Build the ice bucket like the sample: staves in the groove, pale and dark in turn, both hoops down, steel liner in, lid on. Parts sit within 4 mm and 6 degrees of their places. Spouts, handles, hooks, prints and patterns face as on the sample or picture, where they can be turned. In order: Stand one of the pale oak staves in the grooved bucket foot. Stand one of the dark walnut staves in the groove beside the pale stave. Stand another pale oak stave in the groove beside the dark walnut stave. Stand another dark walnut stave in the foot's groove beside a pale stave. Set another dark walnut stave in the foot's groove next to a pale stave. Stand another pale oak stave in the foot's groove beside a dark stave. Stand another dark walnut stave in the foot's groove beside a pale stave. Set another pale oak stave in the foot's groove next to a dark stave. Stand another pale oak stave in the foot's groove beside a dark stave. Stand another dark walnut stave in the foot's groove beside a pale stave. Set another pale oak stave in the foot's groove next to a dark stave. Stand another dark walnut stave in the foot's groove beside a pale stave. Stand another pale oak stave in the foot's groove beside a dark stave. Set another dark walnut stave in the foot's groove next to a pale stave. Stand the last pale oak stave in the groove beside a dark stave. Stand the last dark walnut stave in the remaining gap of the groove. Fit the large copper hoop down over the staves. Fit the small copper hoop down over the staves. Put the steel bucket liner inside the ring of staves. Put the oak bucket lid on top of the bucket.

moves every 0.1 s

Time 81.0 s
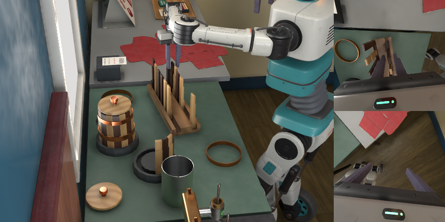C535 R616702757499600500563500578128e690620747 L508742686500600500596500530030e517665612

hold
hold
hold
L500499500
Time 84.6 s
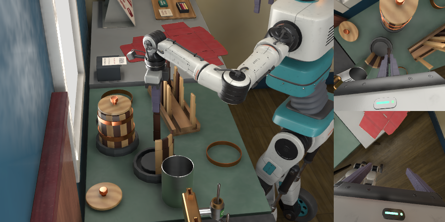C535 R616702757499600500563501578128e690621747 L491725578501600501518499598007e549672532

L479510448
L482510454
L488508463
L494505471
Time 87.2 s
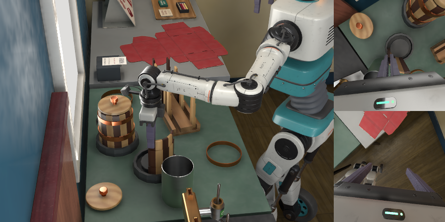C535 R616702757499600500563500578128e690620747 L487742549500600500518500598007e559676527

L500500500500500500523
hold
hold
hold
L500499500
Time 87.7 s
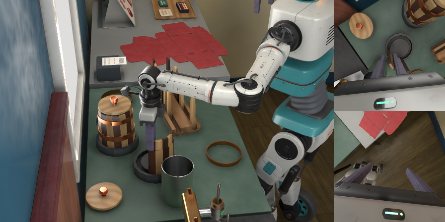C535 R616702757499600500563500578128e690620747 L487742549500600500518500598030e559676527

L500494500
L500487501
L500479502
L501475505500501500500
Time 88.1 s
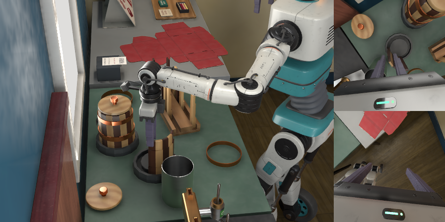C535 R616702757499600500563500578128e690620747 L487736549500600500518500598030e558676527

L503481513500504500500
L504489524500506500500
L506496538500509500500
L508499549500512500500
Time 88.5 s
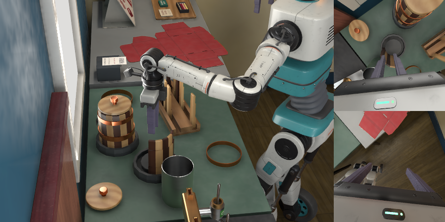C535 R616702757499600500563500578128e690620747 L489730560499600500527500596030e556674528

L510500555500514499500
L510500558500514499500
L510501558500514500500
L511500558501514500500
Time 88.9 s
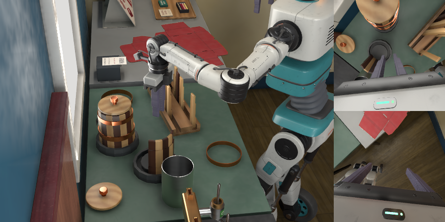C535 R616702757499600500563500578128e690620747 L493731585499600499547501588030e547671533

L511500558501514499500
L510500559501515500500
L510500559501515500500e471486530
L510500558501514500500e472483534
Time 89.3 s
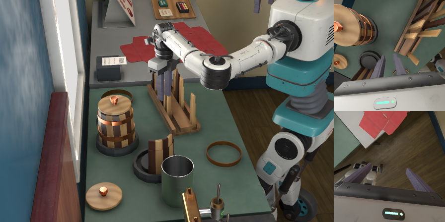C535 R616702757499600500563500578128e690620747 L499731611500600499565501576030e535665545

L510500558501514500500
L510499558501514500500
L510499558501514499500
L510500558501514500500
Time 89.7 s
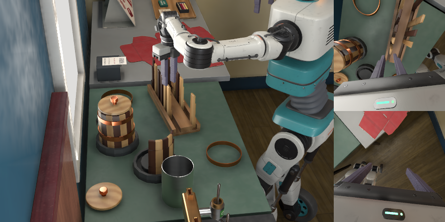C535 R616702757499600500563500578128e690620747 L503730636500600499580500560030e523659564

L510500558500515500500
L510500558501515500500e487491552
L510500556501514500500
L509500551501512501500
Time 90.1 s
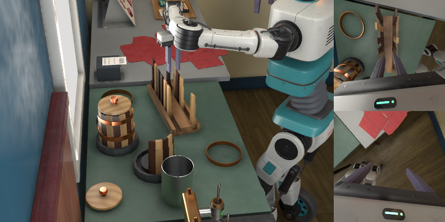C535 R616702757499600500563500578128e690620747 L508731662500600499591500541030e517656588

L507505540501509500500
L504511528501507500500
L502519516501504500500
L501523507
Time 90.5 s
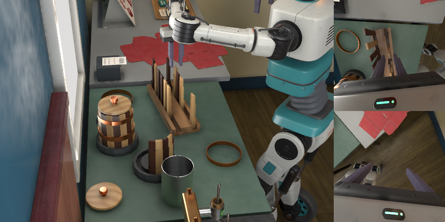C535 R616702757499600500563500578128e690620747 L511735675500600500595500530030e516659601

L500521501
L500516500
L500508500
L500502500500501500500
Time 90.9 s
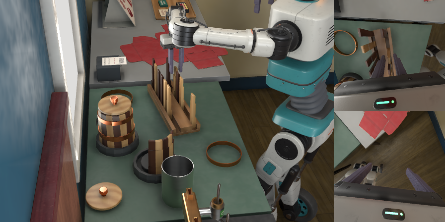C535 R616702757499600500563500578128e690620747 L511742676500600500595500530030e516662602

hold
hold
L500500499500500500470
Le500497501
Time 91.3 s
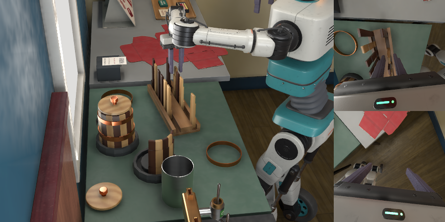C535 R616702757499600500563500578128e690620747 L511742676500600500596500530030e516662602

L500500500
hold
hold
hold
L500499500
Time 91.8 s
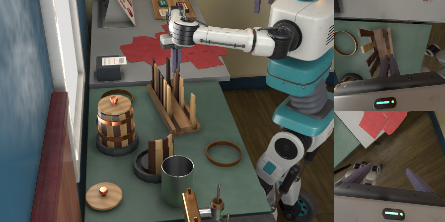C535 R616702757499600500563500578128e690620747 L511742676500600500596500530007e516661602

L500494500
L500487500
L501477500500499500500
L505468499
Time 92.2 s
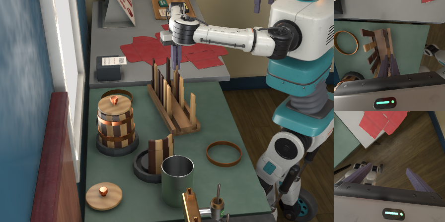C535 R616702757499600500563500578128e690620747 L511737676500600500595500530007e516659601

L516462497500497500500e503480495
L527461491500494500500
L531472474499492500500
L530485457499492499500
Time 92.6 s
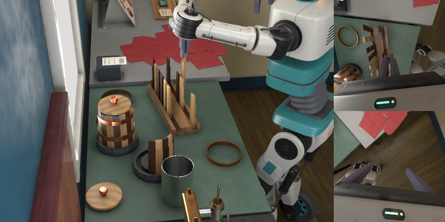C535 R616702757499600500563501578128e690620747 L521721670499600500593501537007e517651595

L523494446500492499500
L514498442500491499500e510505444
L498500443499491499500e514508444
L484501444499492499500e518514446
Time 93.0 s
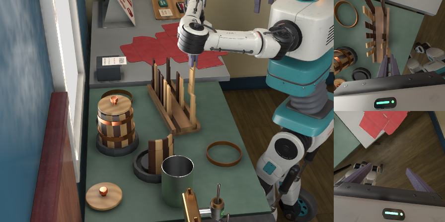C535 R616702757499600500563501578128e690620747 L526719646499600501587500549007e521653570

L474503445499492499500e521517450
L469504447499492500500e523516456
L468505448499492500500
L470506447499492500500
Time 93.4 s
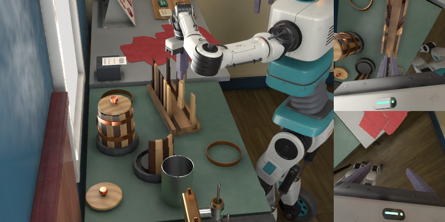C535 R616702757499600500563501578128e690620747 L514721623500600501581499559007e531661550

L471506446499493501500
L471507446499493501500
L472508446499492500500
L472508446499492500500
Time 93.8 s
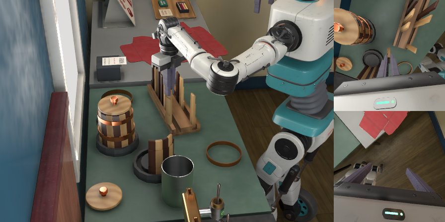C535 R616702757499600500563501578128e690620747 L501724599501600501573499568007e542669537

L472507446499492501500
L472507446499493501500
L472507446499493501500
L473507447499492501500e506505497
